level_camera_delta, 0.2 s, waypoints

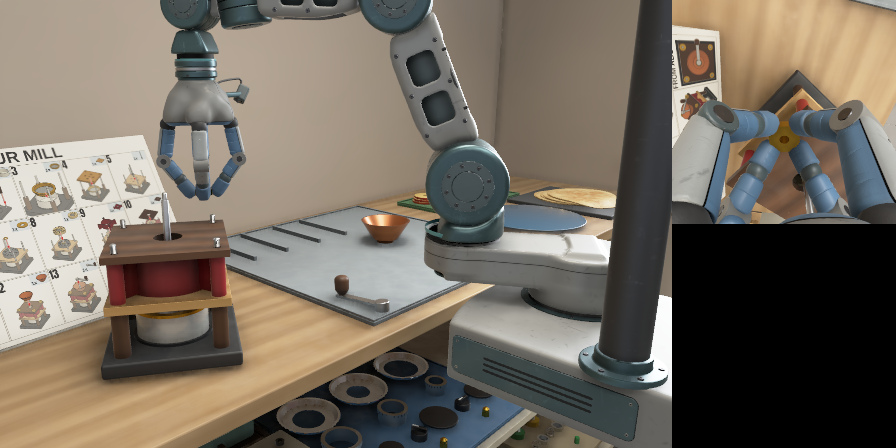R -202 183 914, 1 100 0, 20 0 -98, 20, tips 0 -19 157, 20 0 157, 0 20 157, -19 0 157. Base. Camera 397, 0 26 97, 100 0 0

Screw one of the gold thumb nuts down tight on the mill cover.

R461480475500450500485t500513494i481500490m500479488r521500489 B500500500
